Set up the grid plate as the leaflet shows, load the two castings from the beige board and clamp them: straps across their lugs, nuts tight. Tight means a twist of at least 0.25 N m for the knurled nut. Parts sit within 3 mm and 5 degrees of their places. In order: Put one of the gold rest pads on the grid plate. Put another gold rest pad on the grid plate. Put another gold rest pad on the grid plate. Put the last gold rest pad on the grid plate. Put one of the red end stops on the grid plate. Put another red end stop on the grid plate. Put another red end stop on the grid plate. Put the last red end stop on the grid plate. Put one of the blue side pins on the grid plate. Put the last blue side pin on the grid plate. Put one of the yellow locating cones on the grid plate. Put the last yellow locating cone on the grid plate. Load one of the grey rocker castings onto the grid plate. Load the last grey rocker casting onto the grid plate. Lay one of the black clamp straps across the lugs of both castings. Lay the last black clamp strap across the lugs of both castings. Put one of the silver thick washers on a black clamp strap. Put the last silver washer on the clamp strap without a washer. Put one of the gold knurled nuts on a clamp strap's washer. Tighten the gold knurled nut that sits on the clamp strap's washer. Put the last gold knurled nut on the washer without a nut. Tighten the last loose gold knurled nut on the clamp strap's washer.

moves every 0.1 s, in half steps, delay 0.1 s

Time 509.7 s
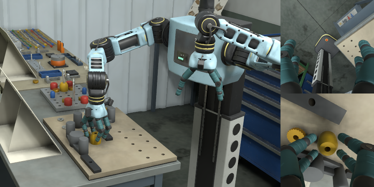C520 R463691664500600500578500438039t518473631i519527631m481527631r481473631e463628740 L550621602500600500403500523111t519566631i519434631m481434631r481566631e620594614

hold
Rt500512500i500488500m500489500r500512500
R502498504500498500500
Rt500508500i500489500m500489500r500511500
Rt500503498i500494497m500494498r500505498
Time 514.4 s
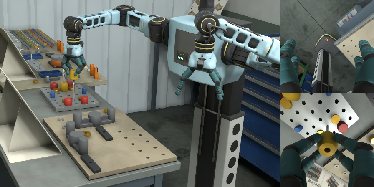C520 R427665770500600500595500469020t519482630i519518630m481519630r481482630e483606822 L549621603500600500403500523111t519566631i519434631m481434631r481566631e620594614

R503594500i501479491m501478490r501522490
R501606501i501479491m501478490r501522490
R501606501i501479491m501478490r501522490
R501590501i501479491m501478490r501522490
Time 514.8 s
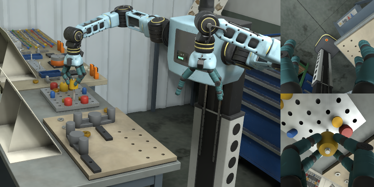C520 R427679770500600500595500469020t519482630i519518630m481519630r481482630e481606820 L549621603500600500403500523111t519566631i519434631m481434631r481566631e620594614

R501568501i501479491m501478490r501522490
R503542500i501478491m501478490r501522490
Ri502479491m501478490r501522490
Ri502479491m502478490r502522490
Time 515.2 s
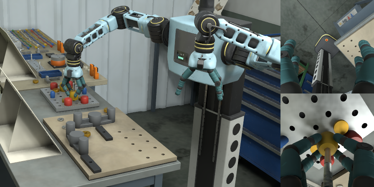C520 R427690770500600500595500469020t519483630i519518631m481519630r481482630e479607819 L549621603500600500403500523111t519566631i519434631m481434631r481566631e620594614

Ri502479491m502478490r502522490
Ri502479491m502478490r502522490
Ri502479491m502478490r502522490
Ri502479491m502478490r502522490
Ri502479491m502478490r502522490
R503498500i502479491m502478490r502522490
R504496498i502479491m502478490r502522490
Ri502479491m502478490r502522490
Ri502479491m502478490r502522490
Ri502479491m502478490r502522490
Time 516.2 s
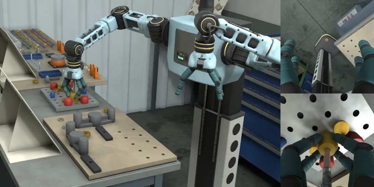C520 R428691769500600500595500468020t519482630i519518631m481519630r481482630e479607819 L549621603500600500403500523111t519566631i519434631m481434631r481566631e620594614

Ri502479491m502478490r502522490
Ri502479491m502478490r502522490
Ri502479491m502478490r502522490
Rt499506498i501489496m501489496r501511496
R503498500500502500500t500501500i500501500m500501500r500501500
Rt500498500i500502500m500502500r500498500
Rt500496500i500504500m500504500r500496500
R503488500
R503472500500498500500
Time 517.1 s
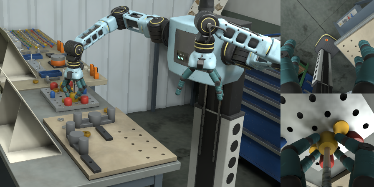C520 R428691769500600500595500468027t519479631i519522631m481522630r481478631e479607819 L549621603500600500403500523111t519566631i519434631m481434631r481566631e620594614

R503444500m500500499
R504418498t500499500i500501500m500501500r500499500
R507392493500500500500t500498500
R512376481500502500500i500501500m500501501r500499500
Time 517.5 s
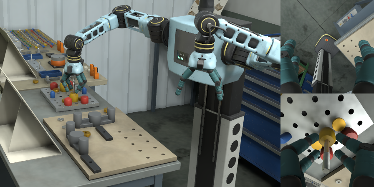C520 R428680769500600500595500468031t519477631i519523631m481523630r481477631e482606820 L549621603500600500403500523111t519566631i519434631m481434631r481566631e620594614

R521372463500510500500m500501501
R532380440500520500500
R543402417501530499500
R552428395500538497500
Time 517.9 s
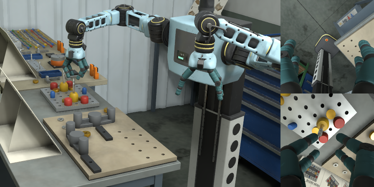C520 R432661761499600500592501461032t519476631i519524631m481524631r481476631e481605820 L549621603500600500403500523111t519566631i519434631m481434631r481566631e620594614

R560458381500540497500
R564484373499542499500
R567502371499542499500
R568512369499544499500
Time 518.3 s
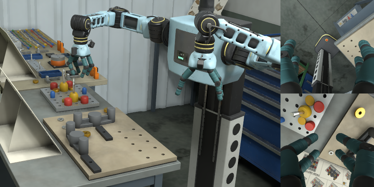C520 R440657742500600500581501442032t519476631i519524631m481524631r481476631e472608812 L549621603500600500403500523111t519566631i519434631m481434631r481566631e620594614

R568520372499544499500e435526409
R568528372499544499500e440526403
R564540376499542501500e447526398
R563554381499542501500e454528394
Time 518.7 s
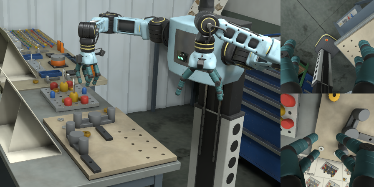C520 R450661722500600501565501424032t519476631i519524631m481524631r481476631e462612797 L549621603500600500403500523111t519566631i519434631m481434631r481566631e620594614

R553570396497538500500
R543584419497532500500
R530584448497524500500
R518574473
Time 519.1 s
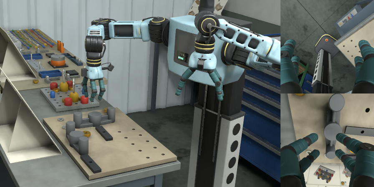C520 R457672708500600501550501414032t519476631i519524631m481524631r481476631e458617784 L550621602500600500403500523111t519566631i519434631m481434631r481566631e620594614

R510554490
R503532497
hold
hold
